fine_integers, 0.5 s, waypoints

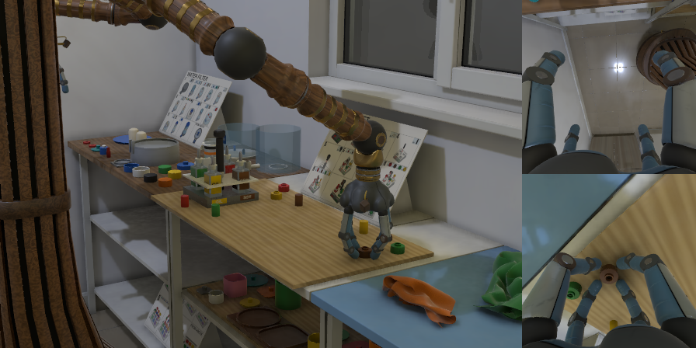R 579 -602 31, 0 0 -100, -9 100 0, 46, tips 0 -33 178, 33 0 179, 0 33 178, -34 0 179. L 111 653 310, 0 1 -100, 66 -75 -1, 195, tips 0 110 179, 110 0 179, 0 -110 179, -110 0 179. Base. Camera -548 -2062 698, 48 84 -25, 87 -49 0
57876,-60185,3093,1341,-31377,-44,4598,0,-3266,17843,3273,-25,17907,35,3292,17836,-3367,1,17855,11114,65331,31031,-29356,-11034,-6,19540,0,10971,17885,10970,3,17886,-3,-10982,17879,-10981,0,17880,0,0,0

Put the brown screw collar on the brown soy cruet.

57875,-60148,3063,1340,-31392,-30,3587,0,-2619,17895,2564,-25,17918,35,2727,17891,-2757,1,17908,11083,65309,31046,-29369,-11042,-2,19540,0,10971,17885,10970,3,17886,-4,-10982,17879,-10981,-1,17880,-3,5,0
